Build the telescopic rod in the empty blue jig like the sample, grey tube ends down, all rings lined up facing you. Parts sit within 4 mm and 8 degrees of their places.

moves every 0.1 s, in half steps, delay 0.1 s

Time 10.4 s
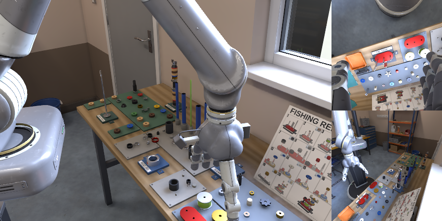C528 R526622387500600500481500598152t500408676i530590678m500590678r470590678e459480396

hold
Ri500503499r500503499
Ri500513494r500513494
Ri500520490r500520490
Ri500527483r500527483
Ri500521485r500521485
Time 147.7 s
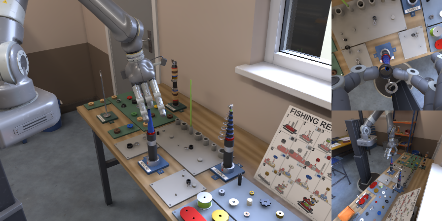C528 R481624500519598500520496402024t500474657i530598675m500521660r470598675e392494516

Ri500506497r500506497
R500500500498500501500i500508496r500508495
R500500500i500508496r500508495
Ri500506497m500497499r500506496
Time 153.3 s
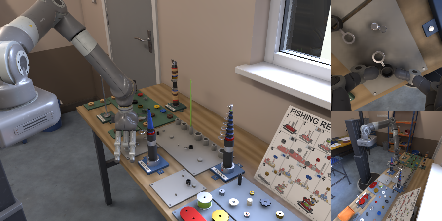C528 R453690531500600496494496400026t500474658i530621660m500523660r470624657e393543542

Rt500502500m500495500
Rt500498500m500499500
Rt500500499i500503497m500498499r500498501
Rt500502499i500499501m500496498r500494505
Ri500495504r500493506
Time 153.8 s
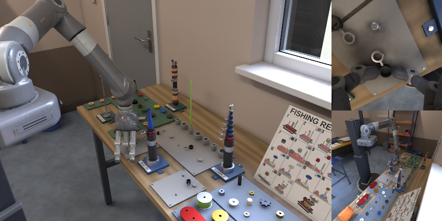C528 R453690531500600496494496400023t500474657i530620662m500520660r470622659e393543542

Rt500504499i500493505m500495498r500492506
R500496500i500493505r500492506
R500476500i500493505r500492506
R504448503i500492505r500492505
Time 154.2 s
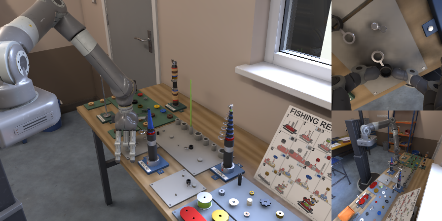C528 R453689531500600496494496400022t500475657i530612667m500520659r470613666e393543542

R512418507r500492505
R523396516i500495503r500493504
R535388523498498501500i500495503r500493504
R541390525498492501500e491442476
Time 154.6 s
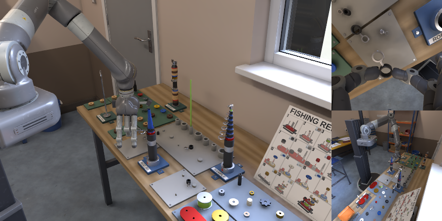C528 R458666535500600496495496400022t500475658i530604672m500520659r470603673e389526537

R539404522498470501500e503446474
R531422514500446500500r500497501e511442471
R526434508500432500500
R519440502498428501500
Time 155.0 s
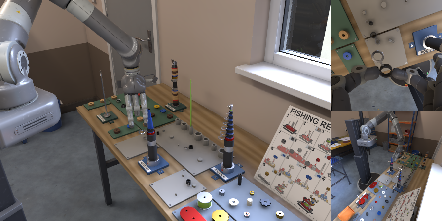C528 R465650538501600496523496403022t500475658i530602674m500520659r470599675e390516532

R514444498498426501500
R511448495500426500500
R510450489500424500500
R507452486501424502500
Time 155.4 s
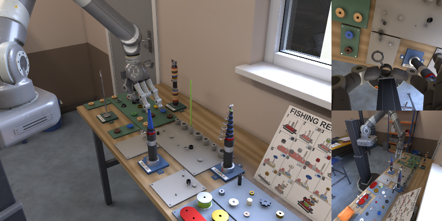C528 R468637537504600497573495432022t500475658i530602674m500520659r470598675e394503523

R504454480501424502500
R504458476498424501500
R502460472498424501500
R504462467500424500500
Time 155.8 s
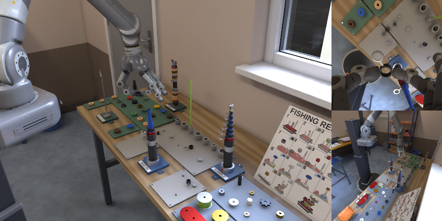C528 R469627533504600499599496484022t500475658i530602674m500520659r470598675e399490511

R506466462500424500500
R508472456498426501500e518468445
R512480455498426501500e523474450
R515490451498426501500e530478451
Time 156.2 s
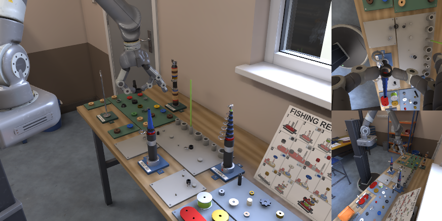C528 R470620524504600502591495542022t500475658i530601674m500520659r470598675e404481497

R517496446500426500500e532484454
R518500445501426502500
R518504445498426501500
R523506445498428501500
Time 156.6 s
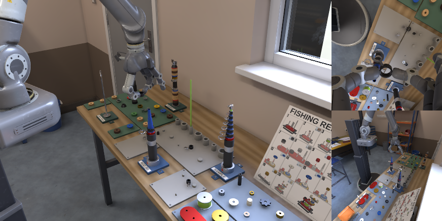C528 R475620511502600504546496588022t500475658i530601674m500520659r470598675e412477484

R524510449500434500500
R527512454500442500500
R520514468500458500500
R512516483500474500500
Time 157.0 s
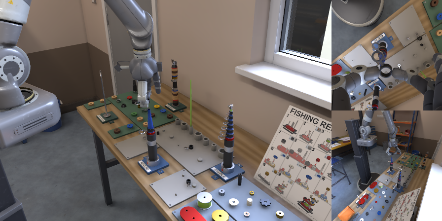C528 R480622501500600504505496600022t500475658i530601674m500520659r470598675e420477478

R506510493500488500500
hold
hold
hold
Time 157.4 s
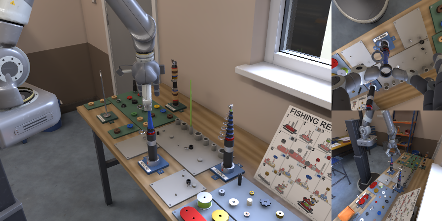C528 R480624500500600504499495600022t500475658i530601674m500520659r470598675e422478478

R500522500496496502500
R500546500493492503500
R503560501
R501562502498498501500
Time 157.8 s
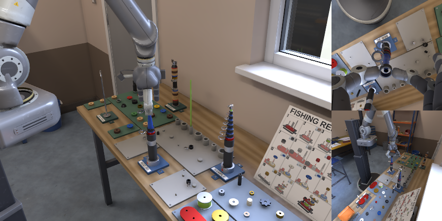C528 R481630500498600501496499600022t500475658i530601674m500520659r470598675e425481482

R499548498
R499530498
R500518500
R498514501
